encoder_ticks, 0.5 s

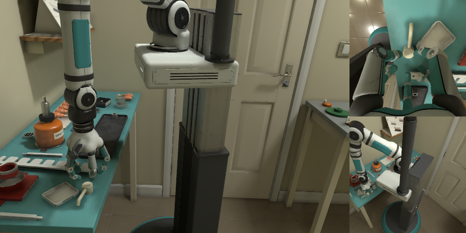R joints -34 50 129 -1 1 103, 345 191 71, 0 0 -100, 37 -93 0, 53, tips 0 -34 146, 33 -11 147, 20 28 146, -20 28 146, -33 -11 146. Torso joints 911. Base. Camera 272 965 591, -23 -89 -40, -97 23 5
1665,2613,3518,2039,2062,3215,53,0,-34,146,33,-11,147,20,28,146,-20,28,146,-33,-11,146,911,0,0,2048

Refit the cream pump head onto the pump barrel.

1659,2650,3484,2004,2059,3236,23,0,-19,141,11,-4,137,7,10,138,-6,10,138,-12,-4,137,911,0,0,2048
